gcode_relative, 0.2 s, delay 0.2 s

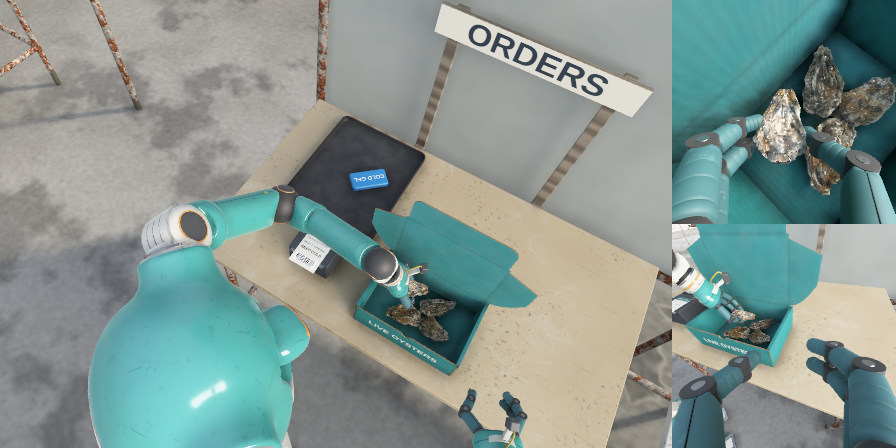R 495 -255 1004, 49 71 -50, 83 -56 0, 50, tips 0 -34 145, 12 33 147, -12 33 147. L 511 66 849, 45 -7 -89, -26 -96 -6, 35, tips 0 25 145, 12 -29 146, -12 -24 146. Base. Camera 82 -283 2031, 25 44 -86, 91 -40 5

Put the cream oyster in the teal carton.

T1 G91 G1 X0.0 Y0.0 Z0.0 A0.0 B0.0 C0.0 S49.9
T2 G91 G1 X0.2 Y-0.5 Z-1.2 A0.0 B0.0 C0.0 S39.8
T2 M100 (thumb) 0.0 4.9 0.8
T2 M100 (index) 0.0 -4.5 0.6
T2 M100 (middle) 0.0 -3.4 0.6
